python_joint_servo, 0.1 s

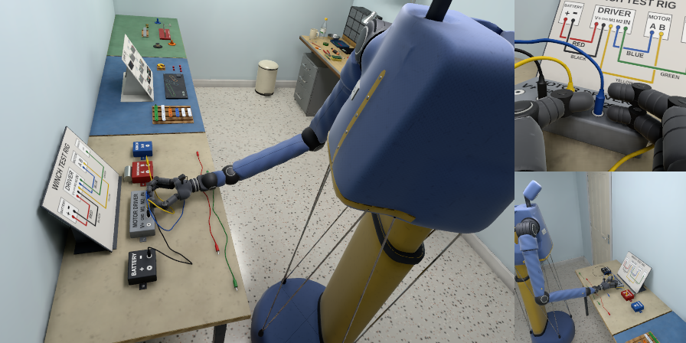R joints 5 25 -37 87 5 9 109, 807 -69 64, 85 52 -4, 53 -85 9, 15, tips 0 -19 159, 15 18 160, -15 18 160. Torso joints 931. Base. Camera 407 807 1017, -1 -77 -64, -99 -9 13
arm.servo_j([0.093, 0.440, -0.645, 1.524, 0.088, 0.160, 1.901])
arm.gripper.move(0.015)
arm.move_thumb(0.000, -0.019, 0.159)
arm.move_index(0.015, 0.018, 0.160)
arm.move_middle(-0.015, 0.018, 0.160)
torso.move(0.931)
base.move(0.000, 0.000, 0.000)

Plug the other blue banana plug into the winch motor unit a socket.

arm.servo_j([0.077, 0.455, -0.638, 1.555, 0.088, 0.149, 1.903])
arm.gripper.move(0.021)
arm.move_thumb(0.000, -0.024, 0.159)
arm.move_index(0.015, 0.023, 0.161)
arm.move_middle(-0.015, 0.022, 0.161)
